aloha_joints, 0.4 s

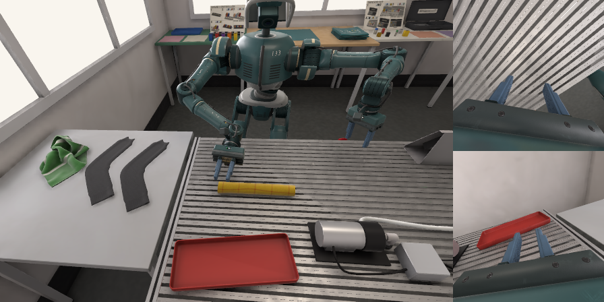R joints 77 18 -97 78 -8 -62 -79, 699 -55 107, 99 -1 -15, -1 -100 -1, 30. L joints 123 76 -121 107 93 -88 -20, 417 412 115, 6 5 -100, -74 -66 -8, 62. Torso joints 307. Base. Camera 1157 89 646, -72 -20 -66, -23 97 -4
[2.148, 1.333, -2.105, 1.866, 1.626, -1.532, -0.345, 0.56, 1.337, 0.307, -1.695, 1.367, -0.138, -1.084, -1.377, 0.27, 0.307, 0.000, 0.000, 0.000]

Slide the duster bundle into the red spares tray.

[2.148, 1.333, -2.105, 1.866, 1.625, -1.532, -0.345, 0.56, 1.337, 0.307, -1.695, 1.366, -0.138, -1.083, -1.376, 0.27, 0.307, 0.023, -0.021, -0.218]
